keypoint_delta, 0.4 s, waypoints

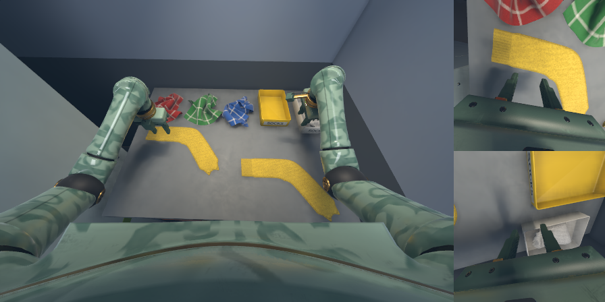R 319 481 438, 13 97 22, -9 -21 97, 45. L -271 500 384, 0 99 11, 100 0 -3, 46. Base. Head 0 60. Camera 1384, 0 87 50, 100 0 0

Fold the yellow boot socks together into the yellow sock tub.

R381505448478501489451506485 L472507522499501491499501491 B500500500
